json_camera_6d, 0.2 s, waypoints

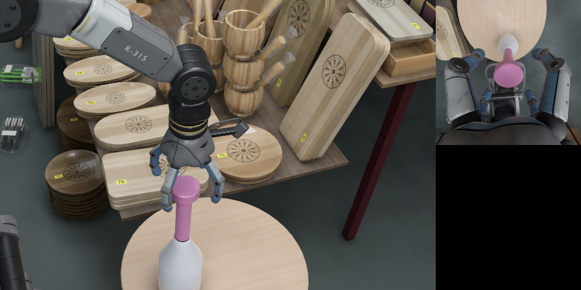R -54 65 963, -6 72 69, -48 59 -66, 99, tips 0 -56 123, 56 0 123, 0 56 123, -57 0 123. Camera 1081, 8 -72 -69
{"arm": {"position": [-0.054, 0.065, 0.963], "rotation": [0.877, 0.370, -0.306, -0.476, 0.586, -0.656], "gripper": 0.099, "thumb": [0.000, -0.056, 0.123], "index": [0.056, 0.000, 0.123], "middle": [0.000, 0.056, 0.123], "ring": [-0.057, 0.000, 0.123]}}

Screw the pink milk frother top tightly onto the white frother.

{"arm": {"position": [-0.052, 0.048, 0.947], "rotation": [0.878, 0.351, -0.325, -0.477, 0.601, -0.641], "gripper": 0.100, "thumb": [0.000, -0.057, 0.123], "index": [0.057, 0.000, 0.123], "middle": [0.000, 0.057, 0.122], "ring": [-0.057, 0.000, 0.123]}}
